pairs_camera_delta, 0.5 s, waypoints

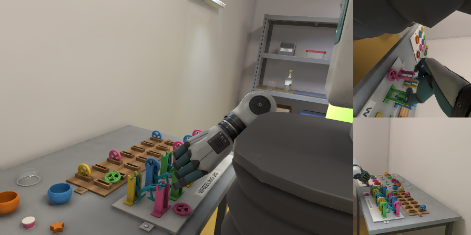R 10 136 575, -64 61 47, -46 20 -87, 31, tips 15 15 108, 16 79 109, 6 43 75, -10 40 66, -21 39 60. Base. Camera 359, 10 -96 -26

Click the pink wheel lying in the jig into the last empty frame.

position x=-4 y=+31 z=+8 rotation rx=-0.2 ry=-0.2 rz=+0.3 grip=-1 thumb thumb_x=+0 thumb_y=+0 thumb_z=+0 index index_x=+0 index_y=+0 index_z=+0 middle middle_x=+0 middle_y=+0 middle_z=+0 ring ring_x=+0 ring_y=+0 ring_z=+0 little little_x=+1 little_y=+0 little_z=-1 | base forward=+0 left=+0 turn_left=+0.0
